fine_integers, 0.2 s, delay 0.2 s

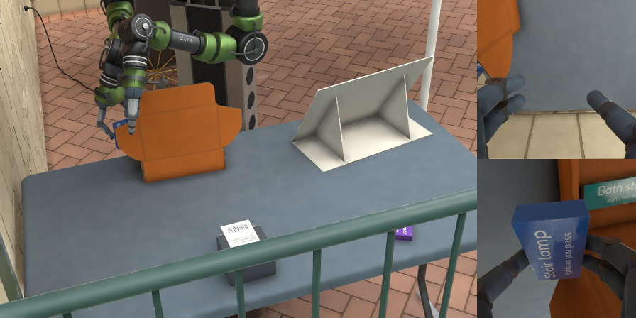R 304 -116 888, 10 28 -96, -57 81 17, 49, tips 0 -34 145, 12 32 146, -12 32 146. L 442 23 1031, 9 -17 -98, 86 51 -1, 63, tips 0 41 145, 12 -40 147, -12 -40 147. Base. Camera 1626 885 1876, -75 -35 -57, -39 92 -5
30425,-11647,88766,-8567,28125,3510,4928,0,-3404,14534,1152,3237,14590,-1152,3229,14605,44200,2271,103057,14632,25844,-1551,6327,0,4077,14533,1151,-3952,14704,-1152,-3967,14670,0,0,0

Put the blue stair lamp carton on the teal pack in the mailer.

24591,-4497,86545,-8699,26310,2148,3458,0,-2281,14331,1151,2236,14416,-1152,2243,14365,45966,12411,101751,12614,25941,-2485,6384,0,4103,14534,1151,-3987,14706,-1151,-4086,14673,4,-10,-2
